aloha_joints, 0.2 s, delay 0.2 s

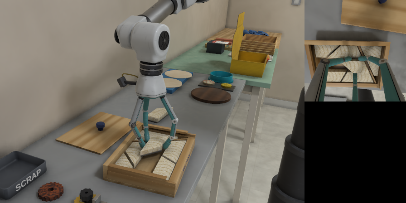R joints 83 1 -110 82 -93 69 14, 409 152 42, -2 0 -100, -36 -93 0, 44, tips 0 -21 200, 17 8 199, -39 22 200. Torso joints 481. Base. Camera 97 818 463, 39 -84 -37, -90 -43 4
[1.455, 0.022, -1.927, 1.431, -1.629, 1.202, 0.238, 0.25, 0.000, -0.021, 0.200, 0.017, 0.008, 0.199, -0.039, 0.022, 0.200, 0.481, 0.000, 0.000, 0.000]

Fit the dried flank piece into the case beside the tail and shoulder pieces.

[1.455, 0.023, -1.927, 1.431, -1.629, 1.202, 0.238, 0.41, 0.000, -0.039, 0.199, 0.034, 0.019, 0.198, -0.046, 0.026, 0.200, 0.481, 0.000, 0.000, 0.000]
